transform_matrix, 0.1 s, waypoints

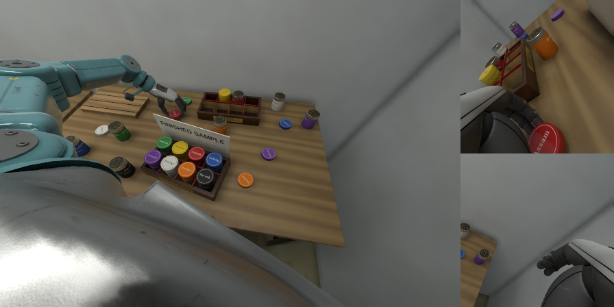R 452 -137 455, 0 0 -100, 100 0 0, 96, tips 15 -12 123, 21 106 124, 4 106 125. L 453 532 25, 0 0 -100, -61 79 0, 48, tips 15 -16 124, 21 -79 125, 4 -79 125. Base. Head 31 57. Camera 128 37 509, 47 29 -84, 52 -85 0
right matrix: 0.000 1.000 -0.002 0.452 1.000 0.000 0.000 -0.137 0.000 -0.002 -1.000 0.455; gripper: 0.096; thumb: 0.015 -0.012 0.123; index: 0.021 0.106 0.124; middle: 0.004 0.106 0.125
left matrix: -0.789 -0.615 0.004 0.453 -0.615 0.789 0.002 0.532 -0.004 -0.001 -1.000 0.025; gripper: 0.048; thumb: 0.015 -0.016 0.124; index: 0.021 -0.079 0.125; middle: 0.004 -0.079 0.125
base: 0.000 0.000 0.000
head: 0.549 0.993

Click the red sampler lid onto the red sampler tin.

right matrix: 0.000 1.000 -0.001 0.452 1.000 0.000 0.000 -0.138 0.000 -0.001 -1.000 0.455
left matrix: -0.789 -0.615 0.004 0.453 -0.615 0.789 0.001 0.531 -0.004 -0.002 -1.000 0.046; gripper: 0.033; thumb: 0.016 -0.027 0.122; index: 0.021 -0.072 0.124; middle: 0.004 -0.074 0.124
base: 0.000 0.000 0.001
head: 0.551 0.991
